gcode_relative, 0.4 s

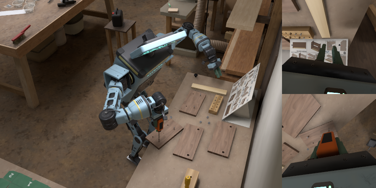R 404 -271 984, 0 -1 -100, -26 -97 1, 42. L 440 457 916, 55 -2 -84, 6 100 2, 22. Base. Camera 1113 -1189 2312, -50 54 -68, 77 64 -5

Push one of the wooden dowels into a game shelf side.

T1 G91 G1 X-0.4 Y-0.1 Z30.7 A0.0 B0.0 C0.0 S31.8
T2 G91 G1 X53.6 Y-81.5 Z-24.1 A1.4 B15.8 C-5.0 S21.6
